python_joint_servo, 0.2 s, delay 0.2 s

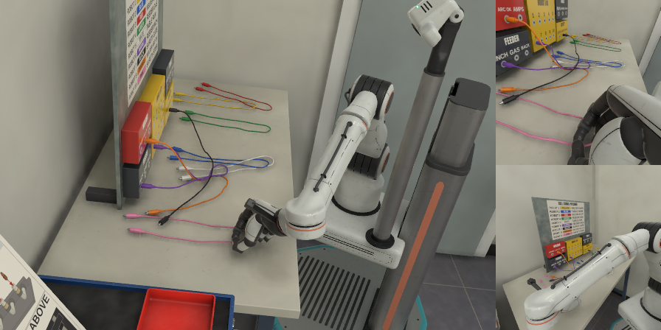R joints -87 29 87 -75 112 137, 273 525 9, 46 19 -87, 38 -93 0, 0, tips 25 57 155, 27 74 157, 9 62 93, -14 58 83, -30 58 75. Torso joints 310. Base. Camera -102 1474 918, 30 -78 -55, -90 -42 11
arm.servo_j([-1.524, 0.506, 1.516, -1.301, 1.962, 2.391])
arm.gripper.move(0.000)
arm.move_thumb(0.025, 0.057, 0.155)
arm.move_index(0.027, 0.074, 0.157)
arm.move_middle(0.009, 0.062, 0.093)
arm.move_ring(-0.014, 0.058, 0.083)
arm.move_little(-0.030, 0.058, 0.075)
torso.move(0.310)
base.move(0.000, 0.000, 0.000)

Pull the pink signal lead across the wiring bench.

arm.servo_j([-1.638, 0.512, 1.507, -1.298, 2.070, 2.415])
arm.move_thumb(0.025, 0.062, 0.153)
arm.move_index(0.028, 0.068, 0.154)
arm.move_middle(0.009, 0.063, 0.090)
arm.move_ring(-0.015, 0.060, 0.080)
arm.move_little(-0.030, 0.059, 0.074)
